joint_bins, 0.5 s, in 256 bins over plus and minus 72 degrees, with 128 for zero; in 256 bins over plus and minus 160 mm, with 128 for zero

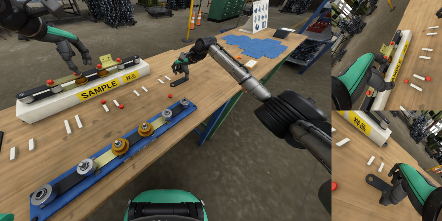R joints 78 19 -54 61 61 -66 -7, 697 -76 32, 1 0 -100, 79 61 1, 29, tips 16 16 107, 16 78 108, 6 44 74, -10 40 66, -22 39 59. L joints 114 73 -86 110 77 -74 38, 545 306 182, 1 0 -100, -100 0 -1, 53, tips 15 -12 124, 24 -81 125, 7 -80 125, -10 -40 66, -22 -39 60. Torso joints 198. Base. Head 0 40. Camera 162 0 389, 64 0 -77, 0 -100 0

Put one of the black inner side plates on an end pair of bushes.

125 127 128 123 129 130 124 77 128 128 128 128 128 128 128 128 128 128 128 128 128 128 128 128 128 128 128 128 128 128 140 128 128 128 128 128 128 128 128 128 128 128 128 128 128 128 128 128 128 128 128 128
